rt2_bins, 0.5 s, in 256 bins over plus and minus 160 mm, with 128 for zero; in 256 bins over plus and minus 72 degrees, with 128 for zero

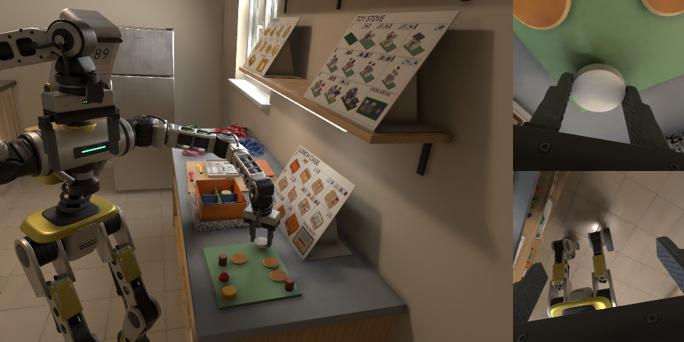R 422 -198 452, 0 0 -100, 0 -100 0, 110. L 511 326 42, -2 14 -99, -98 -18 0, 50. Base. Camera 1041 -544 697, -51 78 -37, 82 57 7

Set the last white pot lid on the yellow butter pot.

0 128 128 128 128 128 128 0 64 167 178 128 128 128 145 128 128 128
